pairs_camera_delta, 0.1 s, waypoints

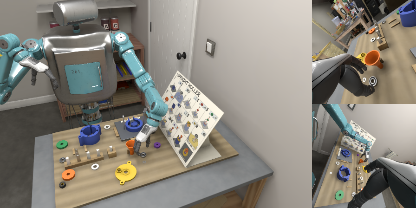R -517 -91 1068, -1 83 55, 98 12 -16, 96, tips 15 -12 123, 21 106 124, 4 106 125. L -64 222 1142, -1 83 56, 62 -43 66, 49, tips 15 -15 124, 24 -79 125, 6 -79 125. Base. Camera 881, 1 -83 -55

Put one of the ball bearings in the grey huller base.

R: position x=+0 y=+0 z=+0 rotation rx=+0.1 ry=+0.1 rz=+0.2 | L: position x=-1 y=+6 z=+4 rotation rx=+0.1 ry=-0.5 rz=-0.1 grip=-6 thumb thumb_x=+0 thumb_y=-4 thumb_z=+0 index index_x=+0 index_y=+2 index_z=-1 middle middle_x=+0 middle_y=+2 middle_z=+0
